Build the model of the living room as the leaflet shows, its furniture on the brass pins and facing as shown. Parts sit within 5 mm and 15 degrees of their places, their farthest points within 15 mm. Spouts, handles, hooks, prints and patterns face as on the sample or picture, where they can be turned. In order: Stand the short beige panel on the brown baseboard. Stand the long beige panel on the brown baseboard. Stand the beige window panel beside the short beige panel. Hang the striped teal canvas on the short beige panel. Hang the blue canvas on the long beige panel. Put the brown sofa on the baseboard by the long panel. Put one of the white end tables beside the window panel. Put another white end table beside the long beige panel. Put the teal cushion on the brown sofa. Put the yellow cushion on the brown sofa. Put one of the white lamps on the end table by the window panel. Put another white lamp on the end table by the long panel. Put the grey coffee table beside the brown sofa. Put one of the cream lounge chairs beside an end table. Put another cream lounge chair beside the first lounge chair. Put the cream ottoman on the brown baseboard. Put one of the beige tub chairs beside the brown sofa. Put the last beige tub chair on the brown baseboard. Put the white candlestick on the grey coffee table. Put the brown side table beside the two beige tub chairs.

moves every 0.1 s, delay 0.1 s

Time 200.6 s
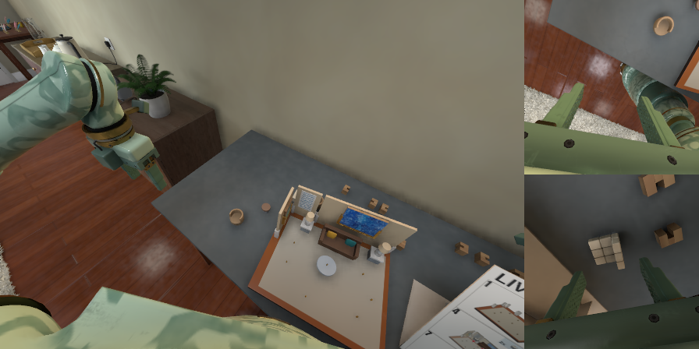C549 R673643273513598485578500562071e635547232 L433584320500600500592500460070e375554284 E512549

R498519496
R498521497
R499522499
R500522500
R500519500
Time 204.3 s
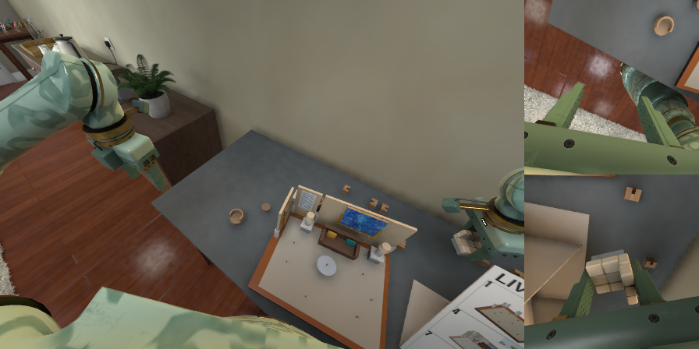C549 R621614294520598496521500598046e635538232 L433584320500600500592500460070e375554284 E512549

R445494496500489501500
R445500496500488501500
R446506499499486500500e489497537
R448511503499484500500e485500542
R450514507500482500500e482504543
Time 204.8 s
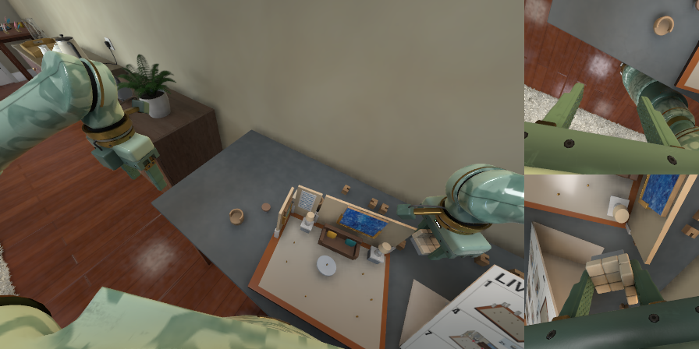C549 R591612293521598501495500600046e630536250 L433584320500600500592500460070e375554284 E512549

R453517508500482501500e479509541
R457518509500482501500
R459518511500482501500
R460519511500481501500
R462520512501482501500
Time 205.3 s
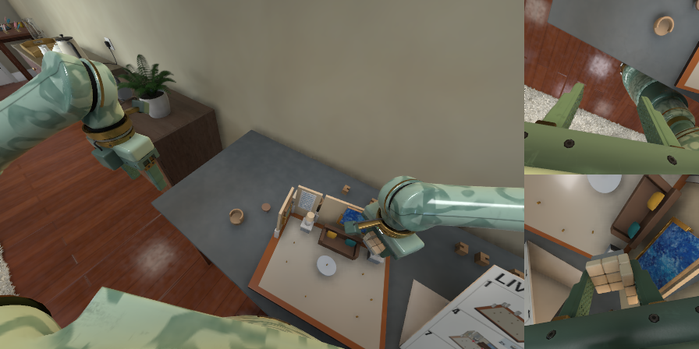C549 R567622298519598507463501593046e618542270 L433584320500600500592500460070e375554284 E512549

R463520512501482501500
R464521512500482500500
R464521512500482500500
R464521513500482500500
R464522512501482501500
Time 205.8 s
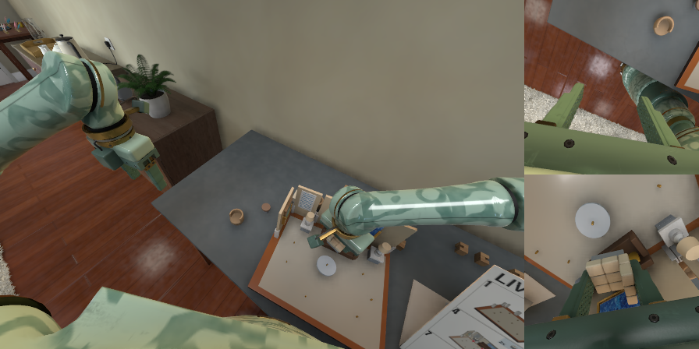C549 R548632304516598512435501576046e603552282 L433584320500600500592500460070e375554284 E512549

R464523512501482501500
R465523512500482500500
R468522511500483500500
R472520510500485500500
R480517507501489500500
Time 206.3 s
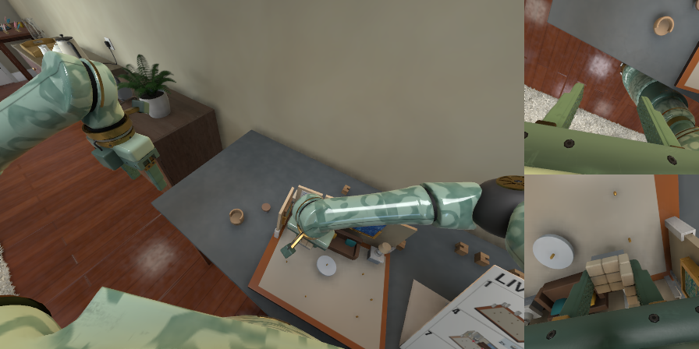C549 R530644309511598516415501552046e588562288 L433585320500600500592500460070e375554284 E512549

R487514505501493501500
R494508502
R498503500500499500500
hold
hold
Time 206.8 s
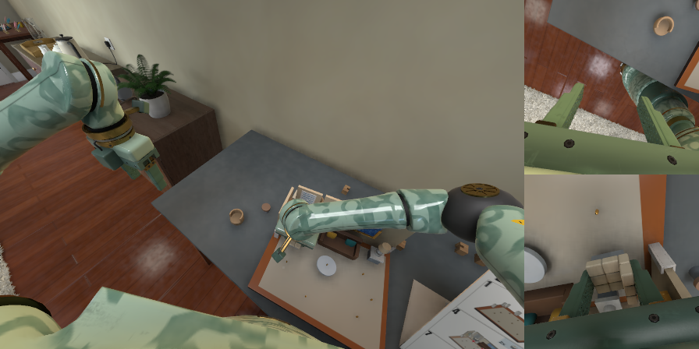C549 R524649311509598518410500545046e584566288 L433584320500600500592500460070e375554284 E512549

R501499500
hold
R501499500
R502499500
hold
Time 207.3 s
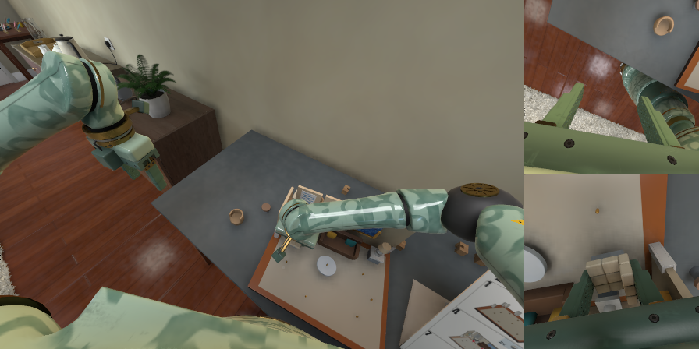C549 R525649311509598518411500545046e585565288 L433584320500600500592500460070e375554284 E512549

hold
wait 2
R500502500
R500504500
R500505501500501500500
R500505501
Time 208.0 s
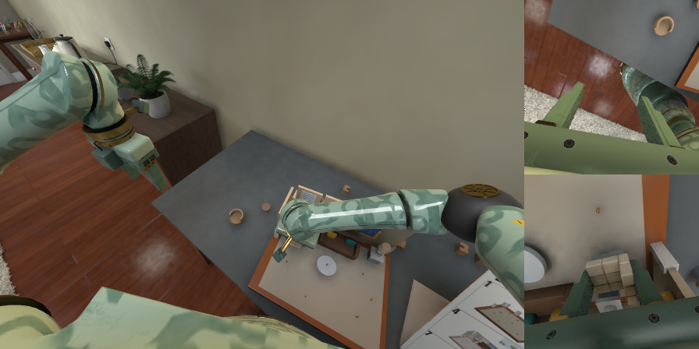C549 R525650312509598518411500545046e584566287 L433584320500600500592500460070e375554284 E512549

R500505500501501500500
R500506500
R500506500
R500506499
R500507499
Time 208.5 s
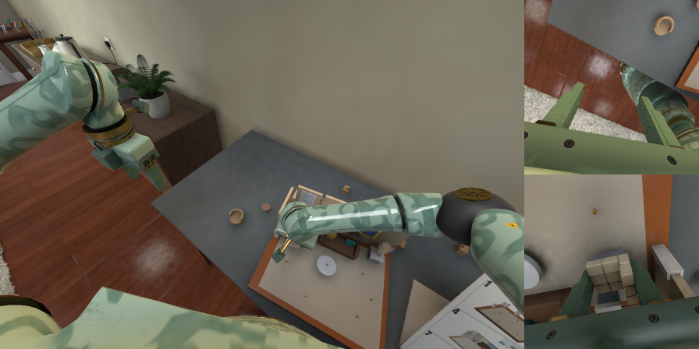C549 R525653312510598519411500546046e584568287 L433584320500600500592500460070e375554284 E512549

R500508499
R500508500
R500508500
R501511500
R501512500
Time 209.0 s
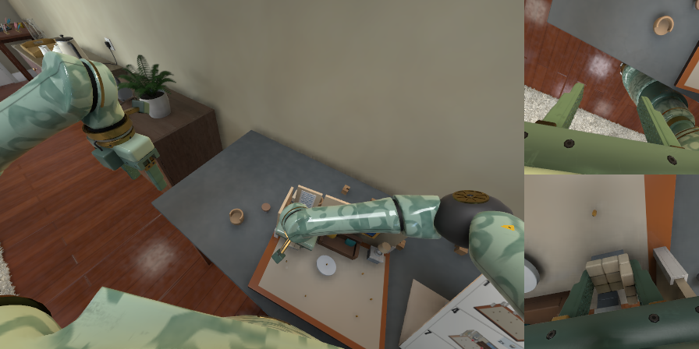C548 R525654313509598519411499546046e583569287 L433584320500600501592500460070e375554285 E512549

R500500500500500500500
hold
hold
hold
hold
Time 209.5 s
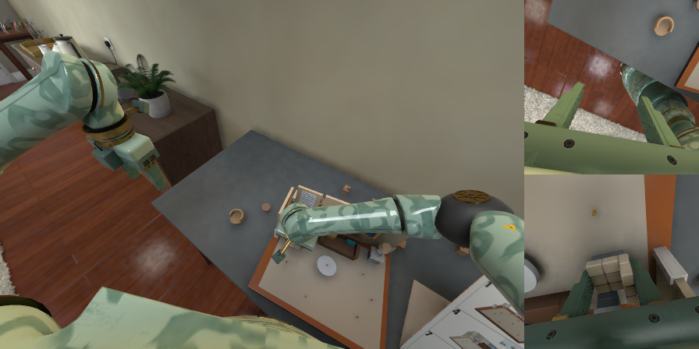C549 R525654312509598519411499546046e584569287 L433584320500600500592500460070e375554284 E512549

hold
R500501499499500500511
hold
hold
R500499500
